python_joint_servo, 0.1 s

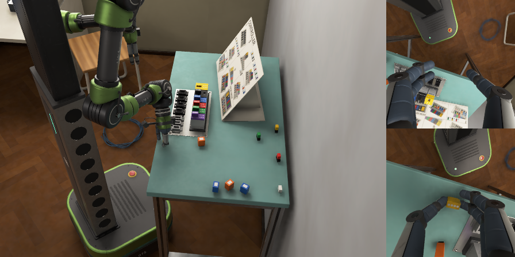R joints -28 -30 100 -25 -99 -45, 184 -210 27, -5 4 -100, 27 96 2, 20, tips 0 -14 147, 12 25 146, -12 22 147. L joints -39 -31 130 -38 -105 -82, 257 154 200, 2 -7 -100, 40 91 -5, 61, tips 0 39 146, 12 -39 147, -12 -39 147. Torso joints 827. Base. Camera -328 -1217 1303, 37 57 -73, 84 -54 1
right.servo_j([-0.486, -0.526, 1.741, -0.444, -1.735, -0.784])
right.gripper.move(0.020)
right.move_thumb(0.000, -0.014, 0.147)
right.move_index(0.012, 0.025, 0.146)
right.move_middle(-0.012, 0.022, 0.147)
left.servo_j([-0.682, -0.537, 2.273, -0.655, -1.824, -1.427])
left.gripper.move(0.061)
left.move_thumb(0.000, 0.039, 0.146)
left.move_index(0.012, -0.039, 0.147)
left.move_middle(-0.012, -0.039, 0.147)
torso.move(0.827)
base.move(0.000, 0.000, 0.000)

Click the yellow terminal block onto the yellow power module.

right.servo_j([-0.488, -0.537, 1.783, -0.447, -1.763, -0.800])
right.gripper.move(0.005)
right.move_thumb(0.000, 0.001, 0.141)
right.move_index(0.012, 0.025, 0.147)
right.move_middle(-0.012, 0.000, 0.139)
left.move_thumb(0.000, 0.039, 0.145)
left.move_index(0.012, -0.038, 0.147)
